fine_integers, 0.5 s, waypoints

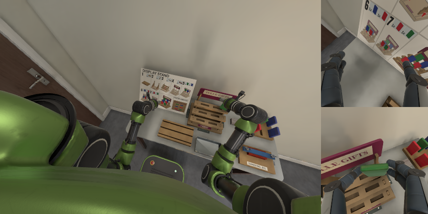R 592 -290 227, 65 -24 -72, -32 -95 3, 54, tips 0 -36 145, 12 35 147, -12 36 146. L 500 228 111, 47 33 -82, 57 -82 0, 126, tips 0 75 145, 12 -74 147, -12 -74 147. Base. Camera 98 20 808, 49 15 -86, 30 -95 0
59216,-29006,22699,27488,-4430,10997,5396,0,-3565,14526,1151,3513,14661,-1151,3569,14642,50047,22848,11142,-27081,-8486,-8470,12610,0,7518,14543,1151,-7406,14654,-1152,-7406,14654,0,0,0

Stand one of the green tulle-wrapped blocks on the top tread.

60042,-17403,22722,29032,-300,11428,3935,0,-2531,14356,1151,2578,14543,-1152,2619,14524,50045,22860,11139,-27075,-8477,-8472,12610,0,7520,14542,1152,-7410,14652,-1151,-7410,14652,-12,20,1
